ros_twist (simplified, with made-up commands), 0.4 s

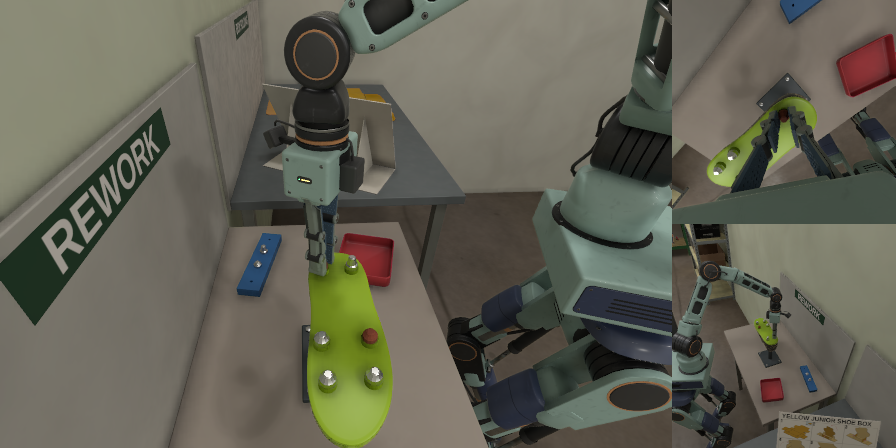R 467 231 232, 0 0 -100, -12 -99 0, 17. Base. Camera 345 608 576, 21 -78 -58, -96 -28 2

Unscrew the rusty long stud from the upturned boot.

twist: {linear: {x: 0.000, y: 0.000, z: 0.000}, angular: {x: 0.00, y: 0.00, z: 0.01}}
gripper: {position: 0.032}
cmd_vel: {linear: {x: 0.000, y: 0.000}, angular: {z: 0.000}}
